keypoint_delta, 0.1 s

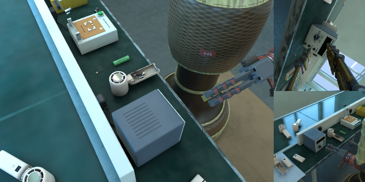R 193 546 351, -89 27 -37, -1 -82 -57, 44. Camera 656, -4 82 57, 100 4 0

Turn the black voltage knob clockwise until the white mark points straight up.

R498523497493484497502483498
